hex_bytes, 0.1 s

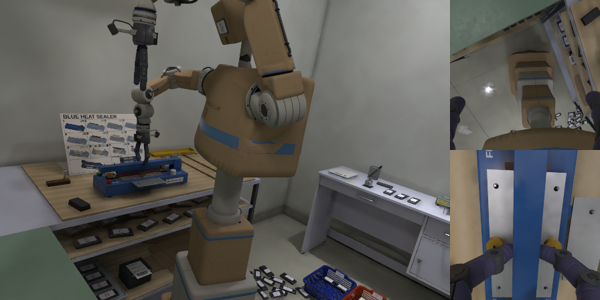R -315 471 1364, 4 100 -1, 69 -4 -73, 22, tips 0 -19 146, 0 20 146. L -221 74 858, 0 100 0, -36 0 93, 126, tips 0 75 146, 0 -74 147. Base. Camera 600, 4 25 97, 99 -15 0

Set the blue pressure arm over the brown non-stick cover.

800800800800800800CBB8007E6802800824802800800800800800800000800800800800800800800800800
